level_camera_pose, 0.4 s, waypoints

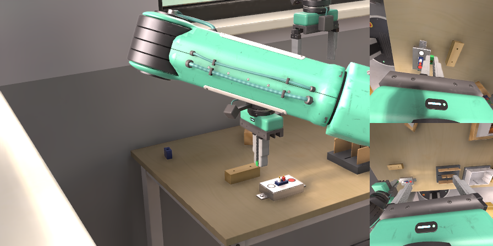R 317 321 1309, 0 100 0, 85 0 53, 110. L 155 516 1131, -1 100 0, -44 0 90, 9. Camera 597, -2 34 94, 100 5 0
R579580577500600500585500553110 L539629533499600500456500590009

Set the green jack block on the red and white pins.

L550631530499600500455500590000
